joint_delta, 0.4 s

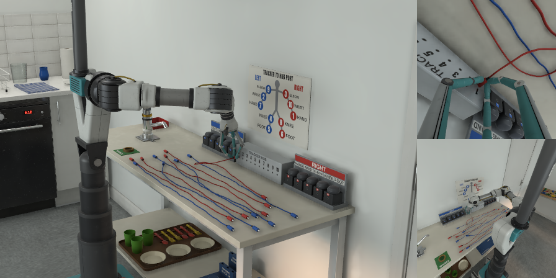R joints 89 36 -105 104 72 -66 -33, 645 -97 45, 25 8 -97, -27 96 1, 5, tips 0 -14 198, 5 5 197, -4 4 197. Torso joints 387. Base. Camera -708 -2044 838, 51 81 -29, 85 -53 0

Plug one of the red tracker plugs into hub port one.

R500510500523483501514495t500499500i500500501m500499500 B500500500
